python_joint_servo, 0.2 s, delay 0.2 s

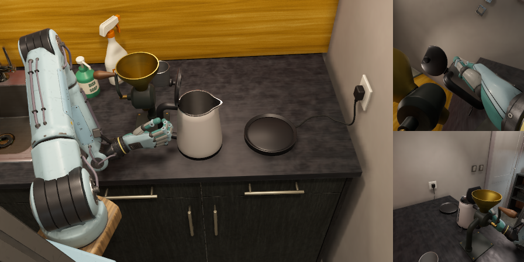R joints -36 69 -9 131 87 -96 112, 649 -78 139, 95 -25 20, -28 -95 12, 0, tips 64 96 80, 23 80 105, 5 85 111, -13 79 106, -32 69 91. Torso joints 767. Camera -168 -538 1062, 63 26 -73, 32 -95 -6
arm.servo_j([-0.621, 1.201, -0.161, 2.291, 1.522, -1.681, 1.954])
arm.gripper.move(0.000)
arm.move_thumb(0.064, 0.096, 0.080)
arm.move_index(0.023, 0.080, 0.105)
arm.move_middle(0.005, 0.085, 0.111)
arm.move_ring(-0.013, 0.079, 0.106)
arm.move_little(-0.032, 0.069, 0.091)
torso.move(0.767)

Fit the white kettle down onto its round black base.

arm.servo_j([-0.601, 1.170, -0.189, 2.216, 1.470, -1.655, 1.874])
arm.move_ring(-0.014, 0.079, 0.105)
